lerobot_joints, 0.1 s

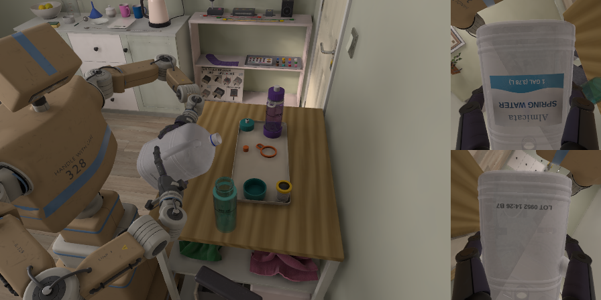R joints 78 35 -79 93 -26 46 37, 378 8 217, -30 95 -11, -48 -5 88, 126, tips 0 -76 145, 0 69 147. L joints 82 58 -91 112 -7 38 45, 369 78 214, -7 -99 -10, 48 5 -88, 126, tips 0 75 145, 0 -70 147. Torso joints 394. Base. Camera 658 -609 847, -13 74 -66, 99 15 -3
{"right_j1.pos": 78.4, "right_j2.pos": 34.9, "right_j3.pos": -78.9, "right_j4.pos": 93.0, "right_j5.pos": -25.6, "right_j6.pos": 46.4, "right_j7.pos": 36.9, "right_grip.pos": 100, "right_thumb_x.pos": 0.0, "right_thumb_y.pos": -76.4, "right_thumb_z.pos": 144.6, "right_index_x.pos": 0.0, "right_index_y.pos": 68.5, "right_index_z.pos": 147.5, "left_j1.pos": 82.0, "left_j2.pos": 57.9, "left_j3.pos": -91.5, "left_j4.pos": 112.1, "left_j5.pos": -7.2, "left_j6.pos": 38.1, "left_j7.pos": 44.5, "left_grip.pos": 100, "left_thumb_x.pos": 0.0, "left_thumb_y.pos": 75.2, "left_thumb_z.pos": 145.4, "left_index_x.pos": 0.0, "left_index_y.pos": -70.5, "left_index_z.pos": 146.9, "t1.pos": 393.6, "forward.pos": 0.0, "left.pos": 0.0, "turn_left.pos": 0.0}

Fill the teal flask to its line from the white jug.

{"right_j1.pos": 77.4, "right_j2.pos": 40.7, "right_j3.pos": -77.0, "right_j4.pos": 94.9, "right_j5.pos": -27.8, "right_j6.pos": 51.5, "right_j7.pos": 40.9, "right_grip.pos": 90, "right_thumb_x.pos": 0.0, "right_thumb_y.pos": -48.0, "right_thumb_z.pos": 150.8, "right_index_x.pos": 0.0, "right_index_y.pos": 34.9, "right_index_z.pos": 151.4, "left_j1.pos": 79.9, "left_j2.pos": 53.1, "left_j3.pos": -89.6, "left_j4.pos": 114.8, "left_j5.pos": -6.3, "left_j6.pos": 30.4, "left_j7.pos": 50.9, "left_grip.pos": 91, "left_thumb_x.pos": 0.0, "left_thumb_y.pos": 42.2, "left_thumb_z.pos": 152.0, "left_index_x.pos": 0.0, "left_index_y.pos": -24.7, "left_index_z.pos": 150.8, "t1.pos": 394.0, "forward.pos": 0.0, "left.pos": -0.1, "turn_left.pos": 0.0}
